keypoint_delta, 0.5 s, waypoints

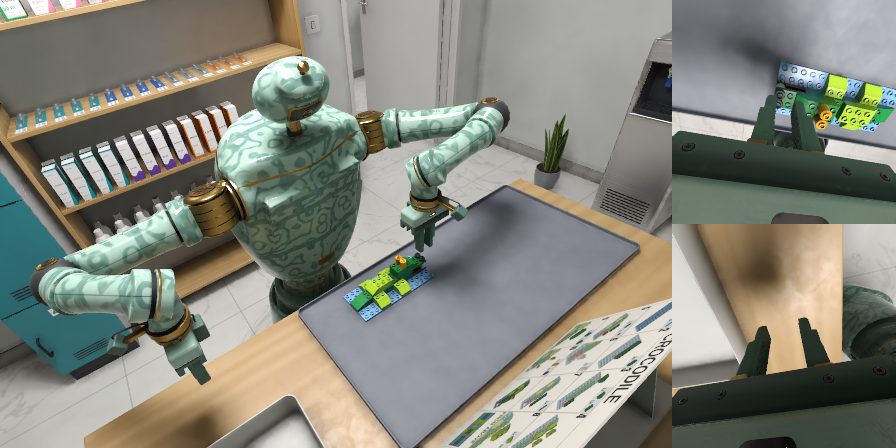R -334 605 369, 0 100 0, -56 0 83, 35. L 137 635 681, 0 100 0, -83 0 -56, 19. Base. Camera 1542, -8 62 78, 99 13 0

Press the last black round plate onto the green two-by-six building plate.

R500500500500500500500500499 L500457417465500478531500523 B500500500
